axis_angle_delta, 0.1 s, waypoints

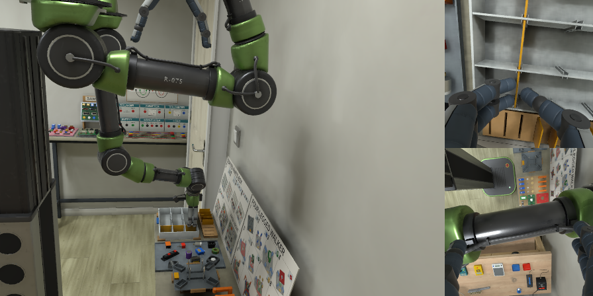R 274 -202 1619, 0 0 -100, 100 0 0, 126, tips 0 -75 146, 12 74 147, -12 74 147. L 414 380 847, 0 -7 -100, -2 100 -7, 6, tips 0 11 145, 12 -12 147, -12 -12 147. Base. Camera 235 -981 1625, 20 93 -30, 98 -18 8

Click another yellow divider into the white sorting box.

right position: 0.0 0.0 -0.1; rotation: 0.45 -0.89 0.01 0.1
left position: 6.6 2.8 2.0; rotation: -0.56 -0.82 0.12 0.6; gripper: 1.0; thumb: 0.0 0.4 0.1; index: 0.0 -0.1 0.0; middle: 0.0 -0.1 0.0
base: 0.0 0.1 0.0
